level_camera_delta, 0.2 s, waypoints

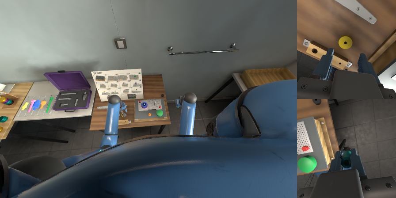R 239 742 335, -1 97 25, 100 0 6, 21. L -224 820 303, 0 100 0, 90 0 44, 56. Base. Camera 905, 0 89 47, 100 0 0

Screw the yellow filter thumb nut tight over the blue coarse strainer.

R500500500500500500479 L493526502500480500500 B500500500
